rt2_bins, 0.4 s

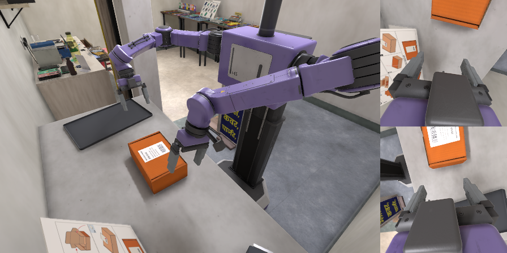R 535 -258 1006, 3 42 -91, 100 -6 0, 94. L 559 140 992, 31 -2 -95, -95 6 -31, 94. Base. Camera 788 465 1465, -48 -62 -63, -79 61 0

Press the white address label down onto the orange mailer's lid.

1 128 128 128 128 128 128 0 128 128 128 128 128 128 0 128 128 128
